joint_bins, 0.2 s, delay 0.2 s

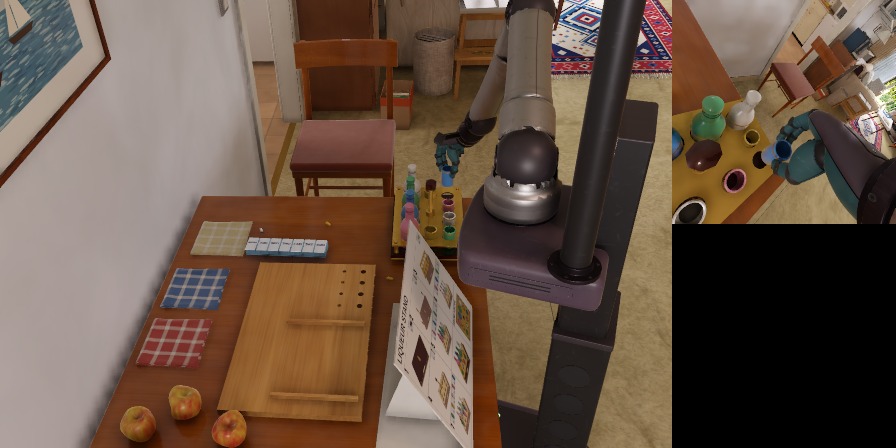R joints 79 63 14 96 -31 -12 0, 323 -473 138, 0 0 -100, 73 -68 0, 27, tips 15 26 124, 24 69 125, 7 68 125, -10 43 56, -22 41 51. Torso joints 841. Base. Camera -72 1106 1200, 34 -72 -61, -92 -38 -7

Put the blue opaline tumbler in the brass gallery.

128 129 128 127 128 128 128 32 128 128 128 128 128 128 128 128 128 128 128 128 128 128 128 128 128 128 128
